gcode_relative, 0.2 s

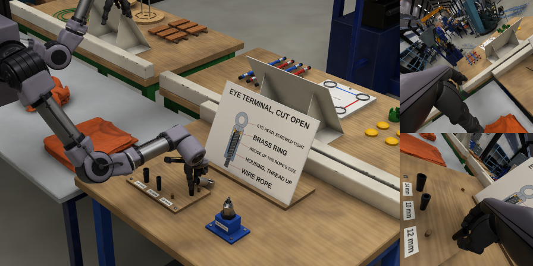R 502 -415 65, 0 0 -100, 77 64 0, 24, tips 15 26 124, 22 63 126, 5 66 126, -11 40 66, -27 37 60. L 622 128 487, 0 0 -100, -100 0 0, 96, tips 15 12 123, 26 -105 124, 5 -106 125, -16 -106 122, -40 -102 103. Base. Camera -727 -1754 1338, 59 63 -51, 73 -69 0

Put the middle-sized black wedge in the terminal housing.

T1 G91 G1 X0.0 Y0.0 Z0.0 A0.0 B0.0 C0.0 S13.7
T1 M100 (thumb) 0.0 3.3 0.0
T1 M100 (index) -0.4 -4.4 0.1
T1 M100 (middle) 0.0 -4.3 0.0
